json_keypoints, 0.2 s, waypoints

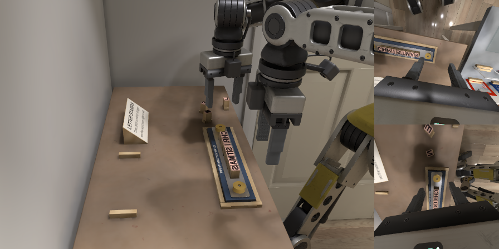R 321 -262 105, 0 0 -100, -99 14 0, 60. L 396 -17 146, 0 0 -100, 44 90 0, 60. Base. Camera 751 329 468, -42 -75 -51, -88 48 2
{"right": {"points": [321.4, -261.6, 225.1, 360.8, -267.3, 105.1, 281.4, -255.8, 105.2]}, "left": {"points": [395.4, -16.2, 265.6, 413.6, 19.2, 145.6, 378.2, -52.5, 145.7]}, "base": [0.0, 0.0, 0.000]}

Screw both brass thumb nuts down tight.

{"done": true}
